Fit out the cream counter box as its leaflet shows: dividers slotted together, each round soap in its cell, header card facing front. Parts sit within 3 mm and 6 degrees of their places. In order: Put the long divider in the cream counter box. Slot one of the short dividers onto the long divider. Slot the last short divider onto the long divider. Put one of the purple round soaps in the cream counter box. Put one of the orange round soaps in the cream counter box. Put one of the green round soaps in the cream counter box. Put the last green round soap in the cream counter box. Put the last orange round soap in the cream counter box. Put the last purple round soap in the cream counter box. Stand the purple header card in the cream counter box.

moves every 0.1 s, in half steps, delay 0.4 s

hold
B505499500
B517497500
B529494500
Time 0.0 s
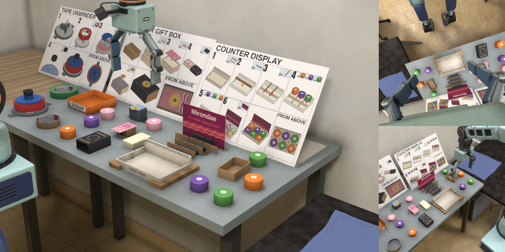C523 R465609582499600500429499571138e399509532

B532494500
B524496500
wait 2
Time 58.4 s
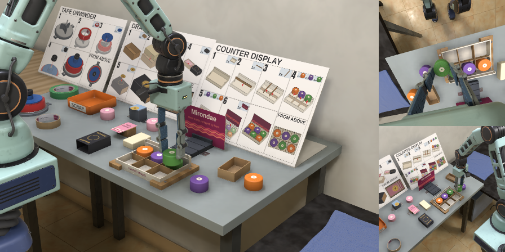C523 R484658585500600500425500567047e435521556

R492520508
hold
hold
hold
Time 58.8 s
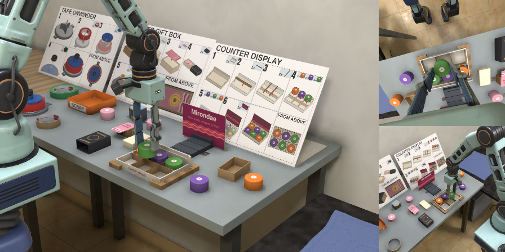C523 R469660597500600500425500567047e429520561

R500512498
R500524498498500498500
R500536498
R500538500
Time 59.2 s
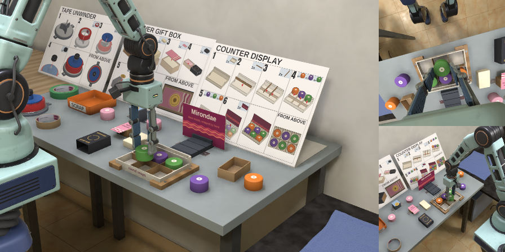C523 R468662598499600500425499567047e430521562

R500534500
R500524500
R500514500
R500508500500502500510
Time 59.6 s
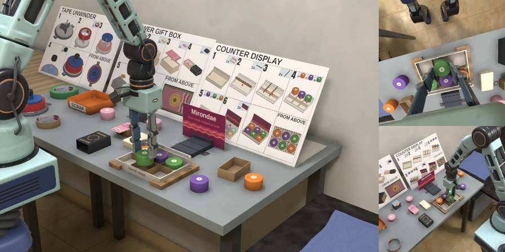C523 R468667597500600499425501567047e432523565

R500502500500502500508
R500502500500500500500
hold
hold
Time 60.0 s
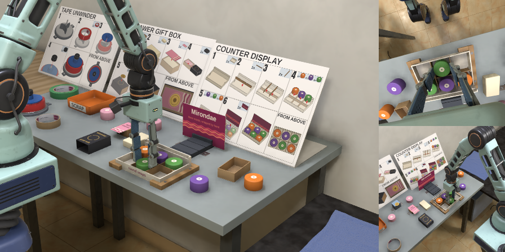C523 R468673597500600499425501567047e434526568

hold
R500480500
R504458498500498500500
R522446493500492500500
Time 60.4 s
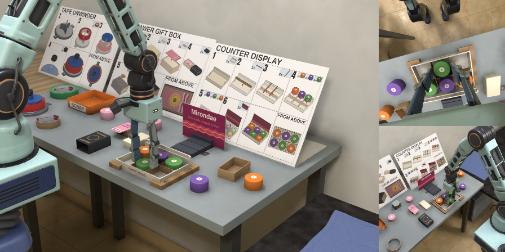C523 R468673597500600499426501567055e435527568

R549450486500486500509
R577468477500478502500
R595488472500472502500
R603500470498470500500e552524490
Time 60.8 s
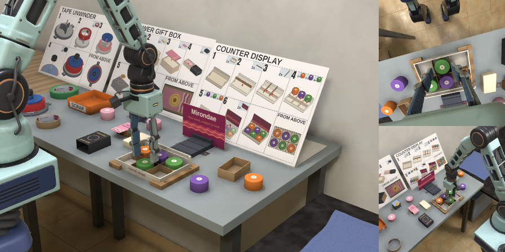C523 R469667597500600500425501566055e433524566

R603502470498470498500e552528490
R603500470500470498500e555530484
R603500470500470500500
R603500470500470500500
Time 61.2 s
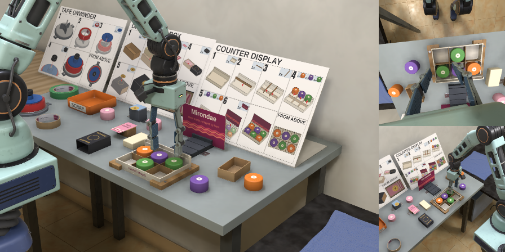C523 R486661592499600500415500552064e438524559

R605500470500468498500
R603500470500468498500
R603500470500470498500
R597502472500472498500
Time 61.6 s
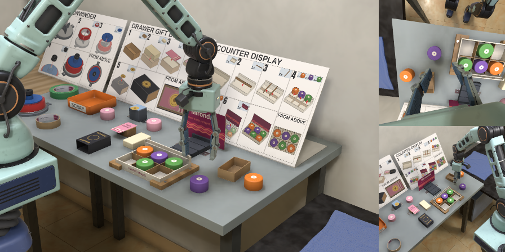C523 R508662585499600500405499531064e450530556

R589506473500474498500
R559520484500484498500
R528530493500492498500
R510522498
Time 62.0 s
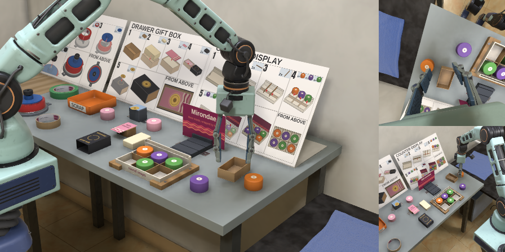C523 R530662578499600500400499508064e462540551

hold
hold
hold
R500512504
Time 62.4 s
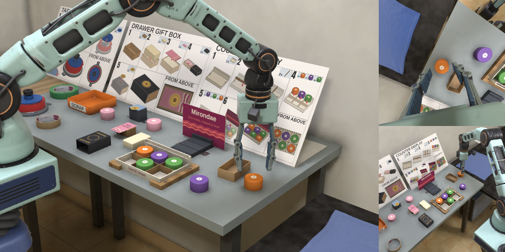C523 R541666575499600500400499496064e471550548

R500524504
R500530504
R500528502
R500520500
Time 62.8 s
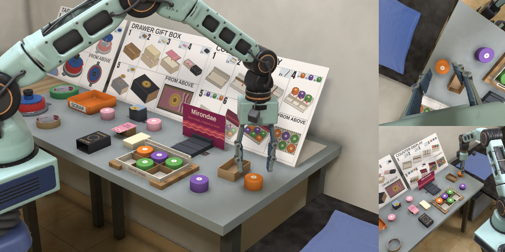C523 R541666575500600500400500497064e471550548

R500512500
hold
hold
R500500500502500500473
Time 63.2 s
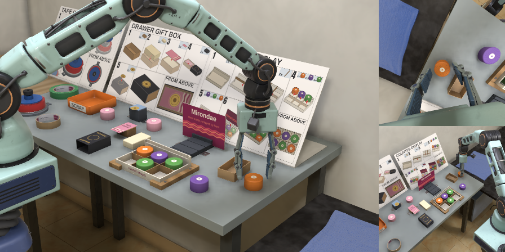C523 R541673576500600500400500497064e473553549

hold
R500500500500500500500
hold
hold
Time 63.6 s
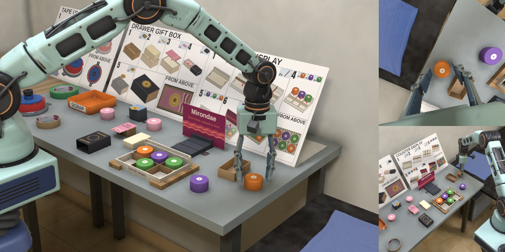C523 R541673576500600500400500497064e473554549

hold
hold
hold
R500480500
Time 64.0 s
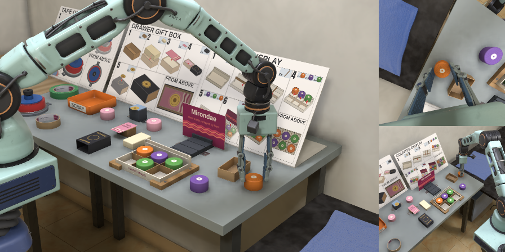C523 R541673576500600500400500497048e473554549

R498456500
R484432501
R464428505
R436448512
R409476517
R395494518500498502500
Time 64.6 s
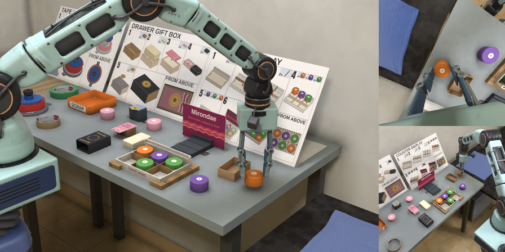C523 R541669576500600500400500497047e472552549

R391498518
R393500518
R393500518
R393500518498498502500
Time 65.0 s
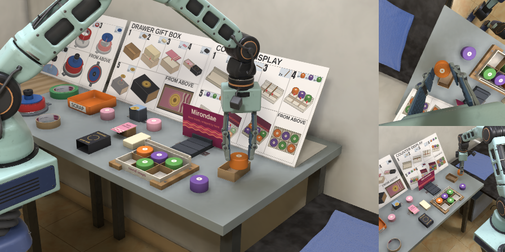C523 R528658578501600500400501497047e462538548

R393500518
R399502516
R405504514
R434516511
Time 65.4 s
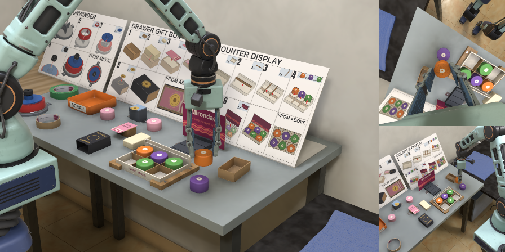C523 R505658582501600500400501496047e449527549

R466526507
R490520502
R498506500
hold
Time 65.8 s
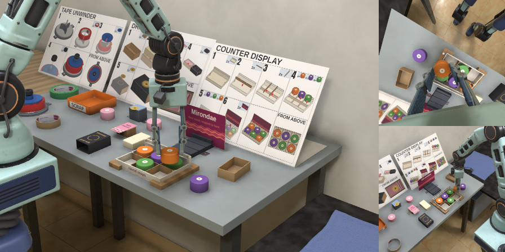C523 R483659586501600499400501495047e438521551

hold
R500512500502498500500
R500526500
R500536500502500500500
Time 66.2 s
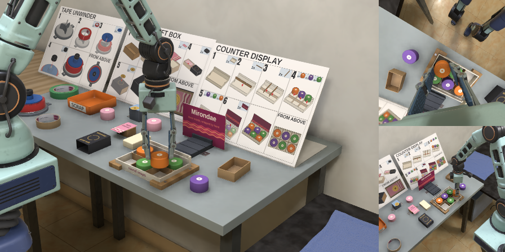C523 R478662587500600499400500495047e438521553

R500538500
R498534498
R500524500
R500514502
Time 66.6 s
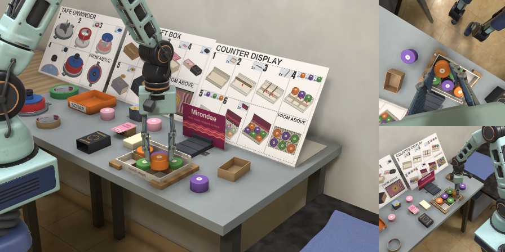C523 R478665587500600500400500494047e440523554

R500508502500500500510
R500504500500500500507
hold
hold
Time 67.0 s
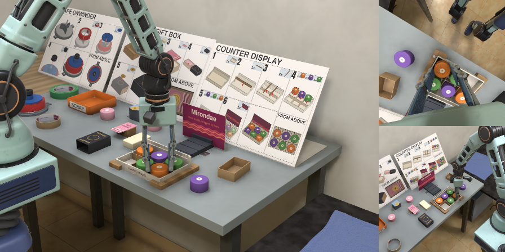C523 R478672587500600501400500495047e444526556

hold
hold
R500478500
R502458498500502500500
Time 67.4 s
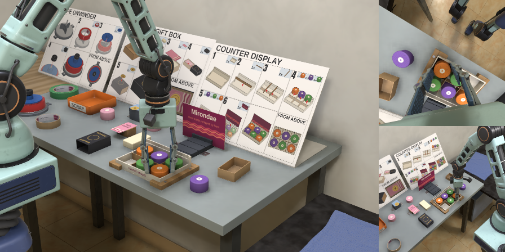C523 R478673587500600501400500495055e445527557

R512450492500512500500
R525456487500524500509
R533470483500532500500
R539484481500536502500
R541496480500538502500
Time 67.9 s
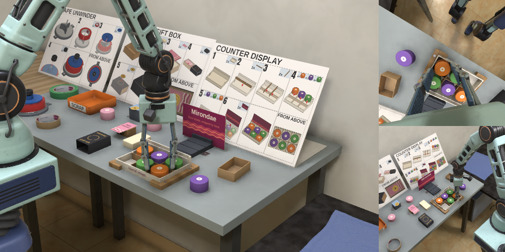C523 R479669587500600501400500495055e442524555

R541500480500538500500
R541500480500538498500
R539500479500538500500
R541500480500538500500
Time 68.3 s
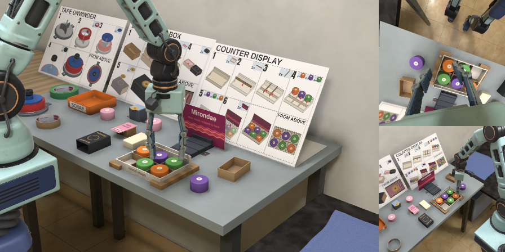C523 R485662583500600501401500517064e440522552

R541502480498538500500
R539504481498536500500
R535510483500534500500
R527520487500524498500
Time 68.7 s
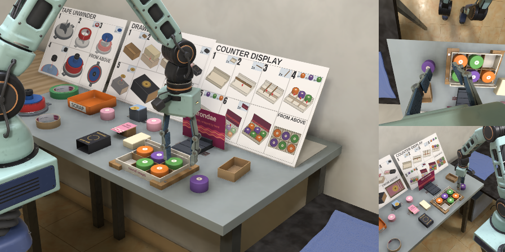C523 R494662579500600501410500544064e443524552

R514528491500514498500
R506520498
R502508498
hold
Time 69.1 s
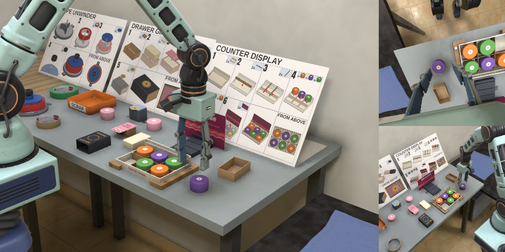C523 R502663575500600500426500567064e447527553

R500498500500500500500
hold
R500502500
R502512500
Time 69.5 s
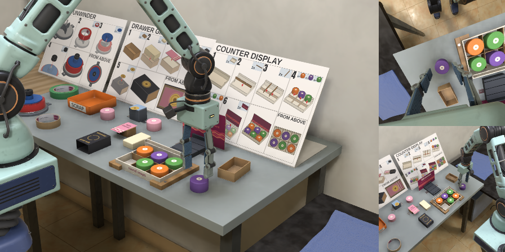C523 R504667573500600500430500572064e450530554

R502522502
R502528502
R500528500
R500520500
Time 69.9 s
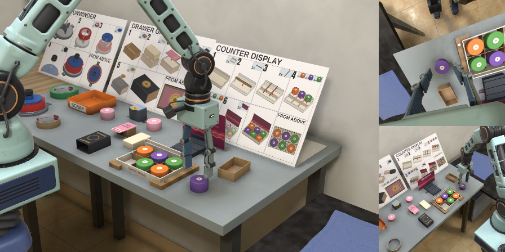C523 R504667573500600500430500572064e450530554

R500512500
hold
hold
R500500500500500500474
